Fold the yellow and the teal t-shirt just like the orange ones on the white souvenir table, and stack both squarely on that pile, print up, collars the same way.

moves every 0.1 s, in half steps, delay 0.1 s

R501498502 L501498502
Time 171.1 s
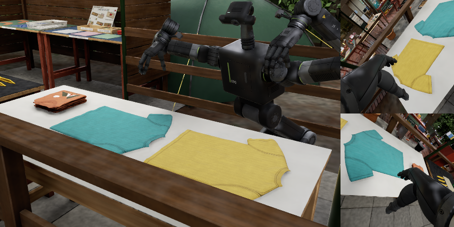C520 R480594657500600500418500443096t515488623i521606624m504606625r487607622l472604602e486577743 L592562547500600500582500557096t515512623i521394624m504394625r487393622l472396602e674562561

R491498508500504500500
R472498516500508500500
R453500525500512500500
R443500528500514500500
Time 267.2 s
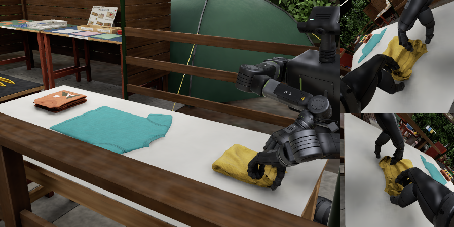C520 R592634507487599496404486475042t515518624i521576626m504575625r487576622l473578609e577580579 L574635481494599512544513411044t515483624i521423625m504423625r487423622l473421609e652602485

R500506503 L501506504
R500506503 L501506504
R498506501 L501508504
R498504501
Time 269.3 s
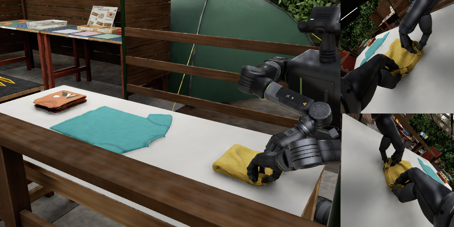C520 R590637506478597494406477475001t517546619i520561624m504562624r487560622l473561610e578582578 L573636484489597520543523413000t518454619i521439624m504439624r487439622l472438609e652605486

R494504502498502504500t502520490i500481493m501491498l500499500 L497506508504500502500t501480490i498518493m501509497r500503500
R494506502498502504500t502521489m501491497r501497500l500499500 L498506507504500502500t501479489i499519492l500502500
R496506501500500503500t502522489i498480492m501490497r501497499l500498500 L498506507t502478488m500509497r500502500
Rt502522488i497479492l500498500 Li500520492r500502500l500502500
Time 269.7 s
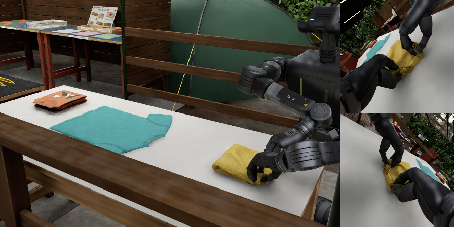C520 R589637506474596493407473476000t518546619i523561625m504560624r487558622l472560609e579582578 L572636485488596523543527414000t518454619i520439625m505440624r487442622l472441609e651606486

R497504503500500500500l500498500 L501506504502500499500t501478488
Rt502523487i499478491m500489496r500497500l500498500 L500506503t501477488i497520492m501509497
Ri501478491 Lr501502499
Rt503524487i501477491l500498500 Li497521492l501501500
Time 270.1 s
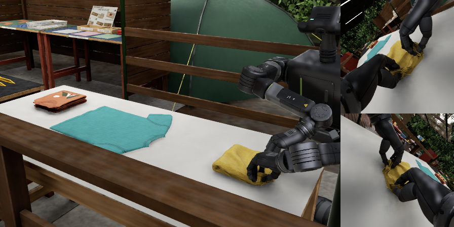C520 R589637506473596493407473476000t517546620i519561625m504560624r488556622l472557610e579582578 L572636485487596525543528414000t519454619i523439625m504441624r487443622l472442609e651606487

Lt501477487i498522491m500510496
L500508503
Rm502489496r500498500 Li500523491l500501500
Lr500501500
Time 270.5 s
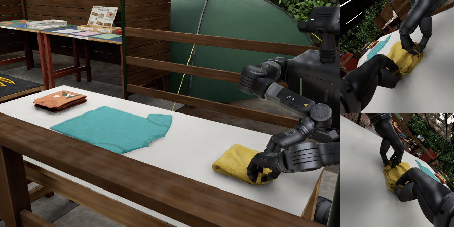C520 R589637506473596493407472476000t516546620i516560626m503559625r488555622l472555610e579582578 L572636485487596525542528414000t517454620i519438625m504441624r488445622l473443609e651606487

Rt504525486 Lt502476487
Rr500498499 Lm501510496r500502500
Ri504477490l500499500 Lm501511496
Ll500501500
Lt500475486
R498502504 L501504504
R500496506e497512500 L500498503
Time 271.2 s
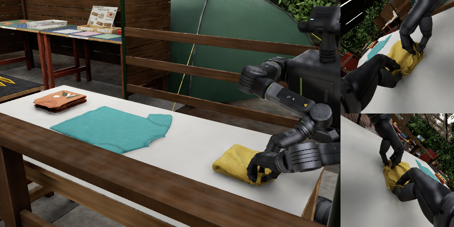C520 R589637506473596493407472476000t517546620i516560625m504559625r487554622l472554610e579582578 L572636485487596525543528414000t520454620i525439626m504441625r488446622l472445609e651606487

R498490507e493512504 L500490503
R498484507e492510507 L500484503
R498476507e495500504 L500476503i494523490m500512495r500501500
R499474508m500488495 L500474503
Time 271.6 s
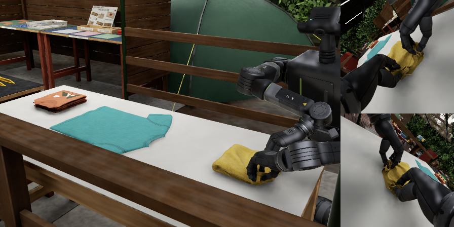C520 R588635506474596493407473476000t517546620i516560626m504559625r487553622l472554609e577583578 L571635485488596525543528414000t520454620i526439626m504441625r488446622l472445609e651605486

R499476508 L498476504499498498500
R498476507r500499500 L498476504i500524490l500501500
R500478506i504476490 L500478503t503475486
R501480504 L500482503
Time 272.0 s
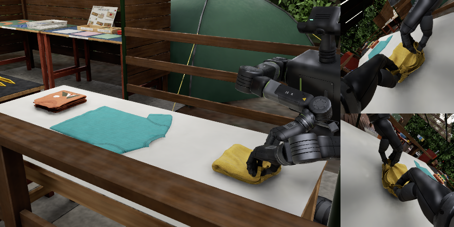C520 R588630507474596493407473476000t517546620i516560626m504558625r487553621l472554609e576581579 L571630485488596524544527414000t517453620i516438626m503443625r488447622l472445609e650603486

R501486504t503526486 L500486503
Lr500501500
Li504525490
Ri504475490r500499500l500499500
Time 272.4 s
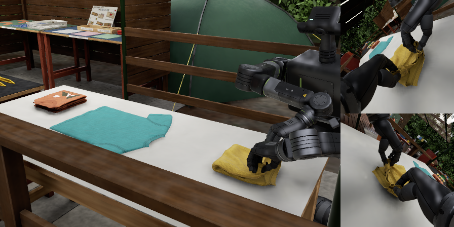C520 R588628508474596493407473476000t517546620i516561626m504559626r487552622l472554609e576580580 L571628485488596524544527414000t517453620i516438626m503443625r488447622l472446609e650602486

hold
Rt503526485m501488494 Lt501474485m501510495
hold
L503500503
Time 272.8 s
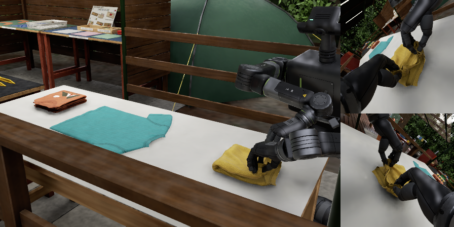C520 R588628508474596493407473476000t519547621i520561626m504559626r487551622l472553609e576580580 L571628485488596524544527414000t520453620i521438626m503444625r488448622l472446609e650602486

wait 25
R500498503
hold
hold
hold
hold
hold
hold
hold
hold
hold
hold
hold
hold
hold
hold
hold
hold
hold
hold
hold
hold
hold
L498502504499502498500
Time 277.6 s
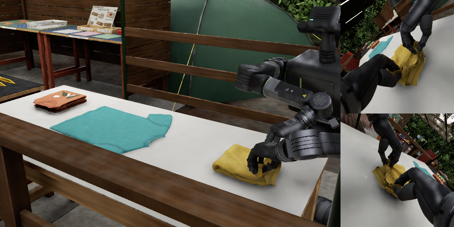C520 R588628508474596493407473476000t519547621i521561626m504559626r487551622l472553609e576580580 L571628485488596524544527414000t520453620i521438626m503444625r488448622l472446609e650602486

L498506504496504498500
L497506505496504498500
L498504504496504498500
L497504503496504498500
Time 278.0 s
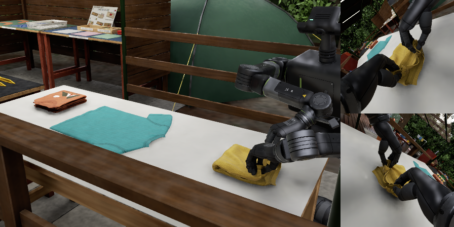C520 R588628508474596493407473476000t519547621i521561626m504559626r487551622l472553609e576580580 L570630485490597523542525413000t520453620i521438626m503444625r488448622l472446609e649601487

L498502501494504500500t500475486
L500500503493504498500t499483492i499520493m501507497r500499500l500499500
L501498504495504497500t497500500i500510497m501500499r500494500l500495500
L501498504495504497500t495514503i500500499m501494500r500489500l500493500
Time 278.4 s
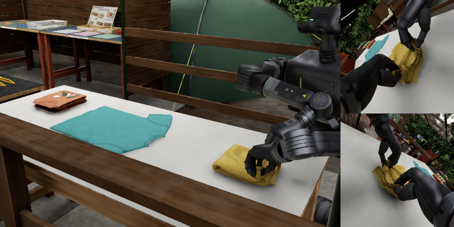C520 R588628508474596493407473476000t519547621i521561626m504559626r487551622l472553609e576580580 L570631485491598519540521411000t520453621i521438626m503444625r488448622l472446609e647600488

L501498504493502498500t495513504i500503499m500497501r500493500l500494500
L503498503493502498500t495518503i500495500m500491501r500492500l500491500
L503498503493502498500t498508501i500498500m500497500r500498500l500495500
L501498504495504497500t500508500i500493500m500493500r500493500l500492500
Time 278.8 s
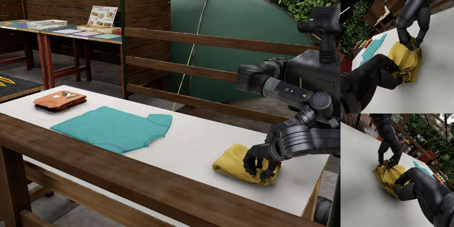C520 R588628508474596493407473476000t519547621i521561626m504559626r487551622l472553609e576580580 L570631485493599515538517409017t514470625i521438626m504437626r488437622l472436609e646599488

L501498504495502497500t501499500i500499500m500499500r500499500l500499500
L501498504495502497500t501504500i500494500m500495500r500494500l500494500
L503498503493502498500t500501500i500498500m500499500r500498500l500498500
L501498504t500507500i500493500m500493500r500493500l500492500
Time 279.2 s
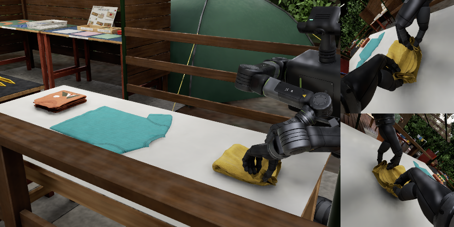C520 R588628508474596493407473476000t519547621i521561626m504559626r487551622l472553609e576580580 L570631485496599512537512408025t515473625i521433626m504433625r488433622l472431609e645598489

L501500504496500498500t500510500i500490500m500490500r500490500l500490500
L501502504
L501504504
L501506502m500498500
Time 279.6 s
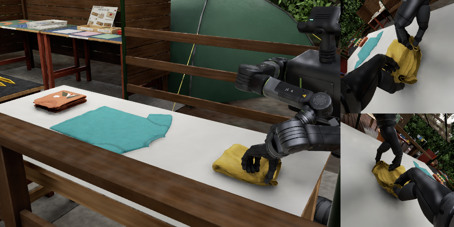C520 R588628508474596493407473476000t519547621i521561626m504559626r487551622l472553609e576580580 L570632485497600509537510408045t515483625i521423626m504423625r488422622l472420609e645598489

L501508502
L503510503
L501510504
hold
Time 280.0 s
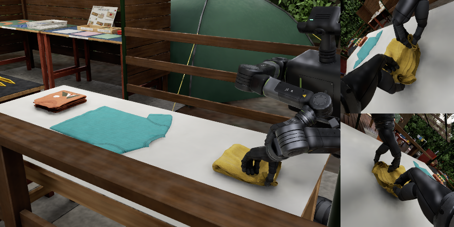C520 R588628508474596493407473476000t519547621i521561626m504559626r487551622l472553609e576580580 L570634485497599509537510408047t515484625i521423626m504422625r488422622l472420609e645599489

L500500503
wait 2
L501500504
L501504504
L501508504
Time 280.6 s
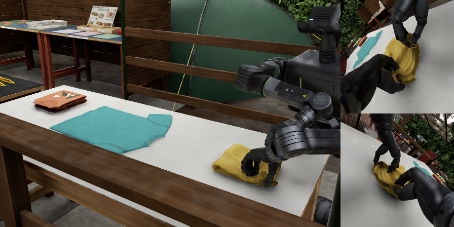C520 R588628508474596493407473476000t519547621i521561626m504559626r487551622l472553609e576580580 L570635485496599509537510408047t515484625i521422626m504422625r488422622l472420609e645600489

L501508504
L501508504
L501508502
L501508502
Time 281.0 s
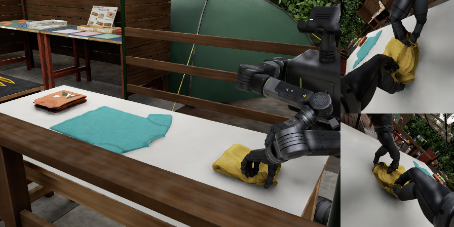C520 R588628508474596493407473476000t519547621i521561626m504559626r487551622l472553609e576580580 L570636485496599510537510408046t515484625i521423625m504423625r488422622l472420609e646601489

hold
L501508504m500500501r500501500
hold
L503510503
L501510502m500499501r499500500
L500510503502500499500t500495499i500503499m500501500r500504500l500505500
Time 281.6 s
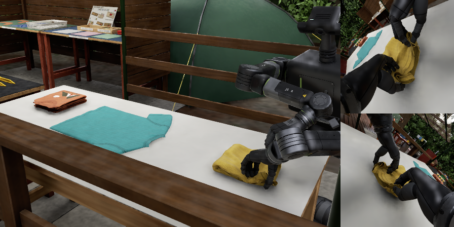C520 R588628508474596493407473476000t519547621i521561626m504559626r487551622l472553609e576580580 L570636485496599510537511408046t515484625i521423625m504423625r488423622l472420609e646601489

L501510504503500500500t501483497i500508499m500504500r500506500l500506500
L500508506503500500500t502470493i500515498m500507499
L501508504503500500500t504463487i499520496m500510498r500504500l501504500
L501508504504500499500t503472488i499519495m500511498r500506500l501505500
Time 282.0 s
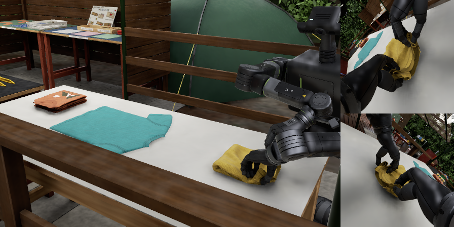C520 R588628508474596493407473476000t519547621i521561626m504559626r487551622l472553609e576580580 L570636486495599512536513408019t516464621i521432624m504428624r488427622l472426609e645601489

L501508504506500500500t501486495m500510499r500508500l500507500
Rm501488494 L501506504504500502500t501492498i500513497r500507500l500507500
L501508504503500500500t501494499i500511498r500506500l500506500
L501508504503500500500t501491497i500514497m500507499r500506500l500505500
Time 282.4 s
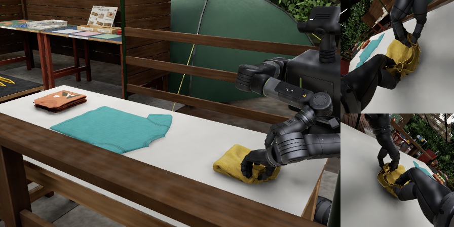C520 R588628508474596493407473476000t519547621i521561626m504559626r487551622l472553609e576580580 L569636487493598516536518408003t517454618i521437624m504435624r487434622l472434609e645602490

L501510507504500499500t500492497i500512496
L502510506506498500500t501484493i499517494m500509498r500505500l500503500
L501508504t501485493i499516494r500504499
L501508504504500499500t502481490i499519493m501509497r500504499l500502500
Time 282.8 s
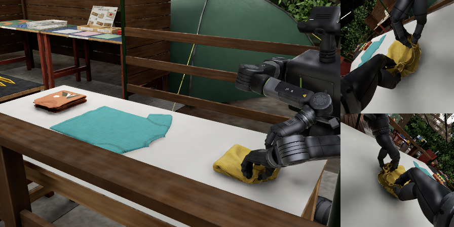C520 R588628508474596493407473476000t519547621i521561626m504559626r487551622l472553609e576580580 L569636487491598520536521409002t517454619i521437625m504438624r487438622l472438609e645603490

L500510506504500499500t502480490i500520493m501510497
L500510506503500500500l500501500
Li499521492r501503500l500501500
L501508504t501479489i498522492m500510497r501503500l500502500
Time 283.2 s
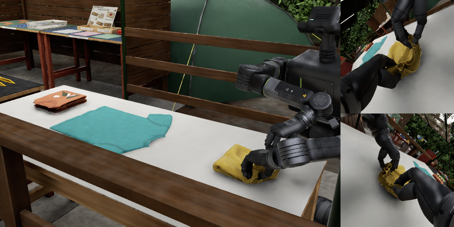C520 R588628508474596493407473476000t519547621i521561626m504559626r487551622l472553609e576580580 L569636488491597522535524409001t518454619i522436626m504439624r487440622l472440609e645603490

Li498523491r500503500
L501510504
Lt502478488m501510496r500503500l500501500
L503510503
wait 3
L501498502502498499500
L503494500
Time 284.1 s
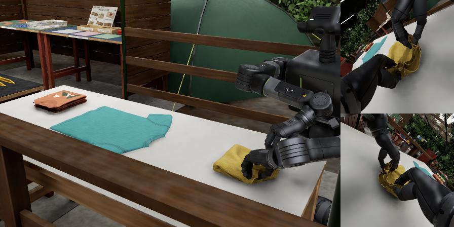C520 R588628508474596493407473476000t519547621i521561626m504559626r487551622l472553609e576580580 L569636488490597522535524409001t518454619i521436626m504440625r487443622l472442609e645603490

L503490500500498497500
L506482500500496497500i499524491m501511496l501501500
L506474500t502477488
L504472499
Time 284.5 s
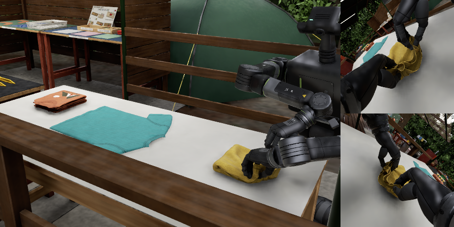C520 R588628508474596493407473476000t519547621i521561626m504559626r487551622l472553609e576580580 L569634487491597523537525410001t518454619i522436626m504440625r487444622l472442609e645602490

L503472500501498502500t501476487i497524490m500511495r500502500l500501500
L503474500503496500500i496525490m500512495l500501500
L504476499
L504478499l500501500
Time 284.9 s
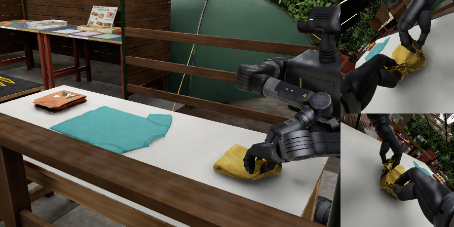C520 R588628508474596493407473476000t519547621i521561626m504559626r487551622l472553609e576580580 L570629487491597524539526412000t518454620i521436626m504442625r487446622l473444609e646600489

Lt502476486i501526490
hold
L500498503t502475486r500501500l500501500
Lm500509496
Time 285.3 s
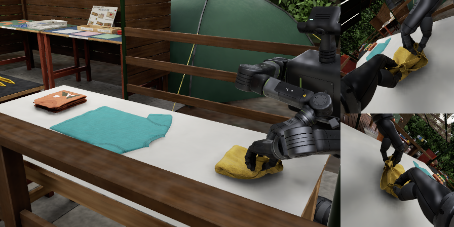C520 R588628508474596493407473476000t519547621i521561626m504559626r487551622l472553609e576580580 L570627486491597524539526412000t520454620i527438626m504444625r487446622l473445609e646600489

Lt500474486l500501500
Lm501509496r500501500l500501500
Li492525490m501508496r500502500l500501500
Lt500474485l500501500
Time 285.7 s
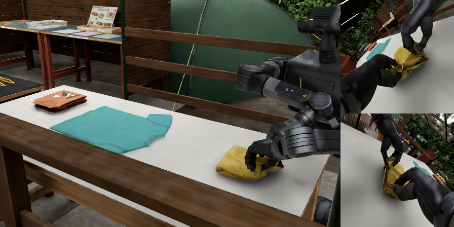C520 R588628508474596493407473476000t519547621i521561626m504559626r487551622l472553609e576580580 L570627486491597524539526412000t520453620i528438626m504446624r487447622l472446609e646599489

hold
Li501528488
R500496503 L501496504
R498490504 L501490504500498500500
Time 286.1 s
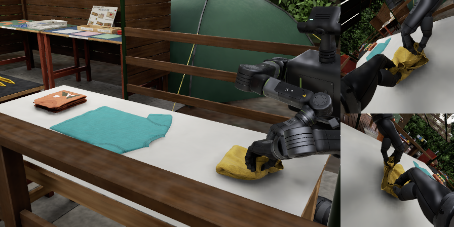C520 R588628508474596493407473476000t519547621i521561626m504559626r487551622l472553609e576580580 L570627486491597524539526412000t519452620i517436627m504447624r487449622l472447609e646599489

R497480505 L501482504l500501500
R495474507 L501474504
R495470507 L500472506500500503500t498474485
R492468509 L498470507500498503500
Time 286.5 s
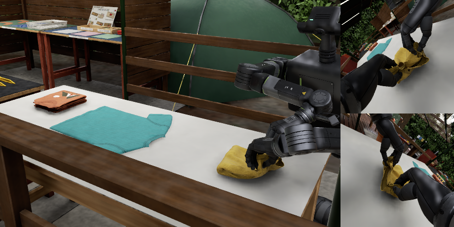C520 R588625508474596493407473476000t519547621i521561626m504559626r487551622l472553609e576579580 L570624486490597524540526412000t522452620i523436627m504450622r487449622l472447610e646599488

R492466509 L498468507501498502500
R492462512 L500464506501496502500i497529489m500504499
R491460513e494474511 L498462507
R489458515500498503500e493462514 L501460507500496500500i498529488r500501500
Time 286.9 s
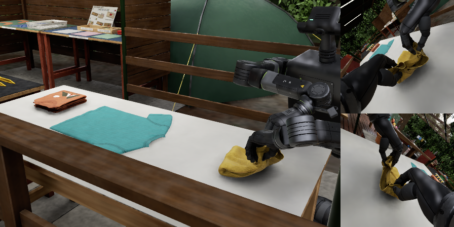C520 R586619510474596493407473476000t519547621i521561626m504559626r487551622l472553609e574575582 L569618487489596525541527413000t522452621i522436627m504451622r487449622l472448609e646597488

R490458516e493452519 L499456508500494500500t500473484i501530488m501504498l500501500
R490458519500494500500e487458525 L504460510500490500500
R487456519500490500500e481466530 L502456511500486500500
R488458523500484500500e477460538 L505458515500482500500r500501500
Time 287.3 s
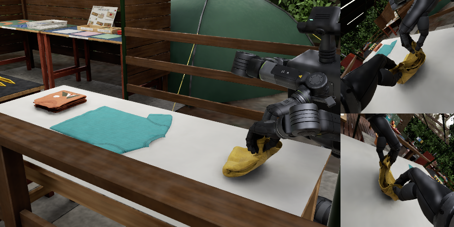C520 R584611512473596492408472474000t519547621i521561626m504558626r487551622l472553609e572567586 L569611488487596524544527415000t522452621i521436627m505451622r487450622l472448610e647594487

R488460523500482500500e477456544 L505460515500482500500
R490460525500482500500e477462544 L506462516500480500500
R491464523500482500500 L506464516500480500500e527498485
R490468522502482499500 L505468515500482500500
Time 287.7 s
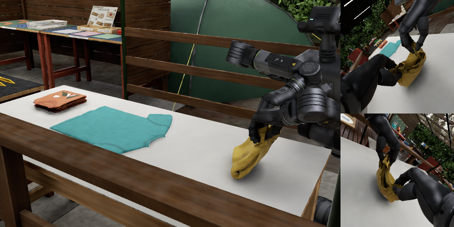C520 R581603516474596489411472463000t519547621i521561626m504558626r487551622l472553609e568559594 L570603490484596522555527421000t522452621i521436627m505451622r487451622l472448609e652594484

R492470518500484500500 L505468512500484500500
R495482512500490500500 L504482510
hold
hold
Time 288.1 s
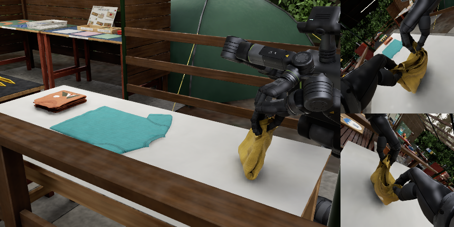C520 R580598520475596487416472454000t519547621i521561626m504558626r487551622l472553609e564556600 L570597492482596521563527427000t522452621i521436627m505451622r487451622l472448609e656594482

hold
hold
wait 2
R499490508500494500500 L502488506500494500500
R496480514500488500500 L505478509500490500500
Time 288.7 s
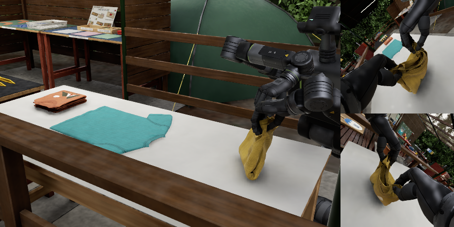C520 R580597520476596487416472454000t519547621i521561626m504558626r487551622l472553609e564556600 L570598492482596521563527427000t522452621i521436627m505451622r487451622l472448609e656594482

R494472521499484498500 L508470512498486501500
R494470524499482498500i499474489 L509470513498484501500
R491468523500482500500 L510468515500482500500
R490468525500480500500 L512468516500482500500
